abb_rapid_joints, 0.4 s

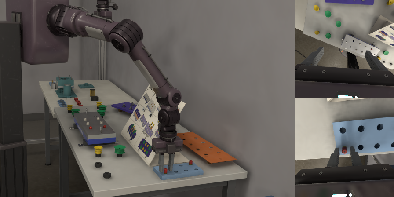R joints 67 83 -119 79 -38 6 20, 297 -570 39, 0 0 -100, 94 -33 0, 28. L joints 146 28 -132 98 -75 45 148, 488 181 494, 0 0 -100, 0 -100 0, 110. Torso joints 927. Base. Camera -649 -1555 640, 63 74 -23, 77 -64 4
T_ROB_R: MoveAbsJ [66.7,82.6,-119.1,79.4,-37.8,5.5,19.7], vmax, fine, tool0;
T_ROB_R: g_MoveTo 27.7;
T_ROB_L: MoveAbsJ [145.7,28.1,-131.6,98.0,-74.8,45.2,147.9], vmax, fine, tool0;
T_ROB_L: g_MoveTo 110.0;
Set_torso [927.2];
Set_base [0.0,0.0,0.0];

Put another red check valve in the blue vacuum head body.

T_ROB_R: MoveAbsJ [66.8,82.6,-119.1,79.3,-37.9,5.7,19.2], vmax, fine, tool0;
T_ROB_R: g_MoveTo 7.7;
T_ROB_L: MoveAbsJ [145.6,28.0,-131.6,97.8,-74.8,45.3,147.9], vmax, fine, tool0;
Set_base [0.0,0.1,0.0];
